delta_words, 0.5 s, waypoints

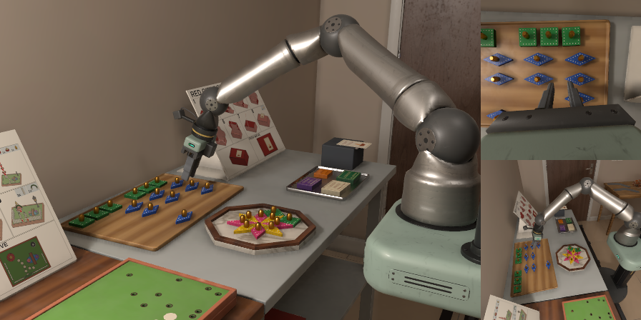R -138 462 1427, -32 94 12, 35 0 94, 26. Camera 526, 0 28 96, 100 -1 0

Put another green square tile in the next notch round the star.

R left 93 down 5 away 69 cw 2 tipright 1
